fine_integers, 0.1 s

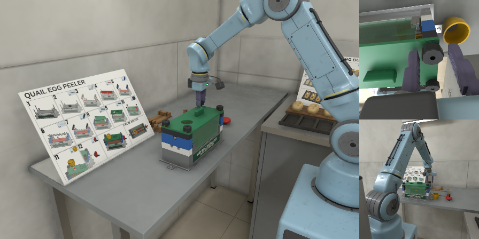R 583 -80 153, 0 -1 -100, 11 -99 1, 36. Base. Camera 109 756 474, 52 -77 -38, -83 -56 0
58273,-7969,15261,31302,1653,25,3579,0,0,0

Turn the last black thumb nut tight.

57568,-8297,15285,30036,8986,67,3579,-2,0,0
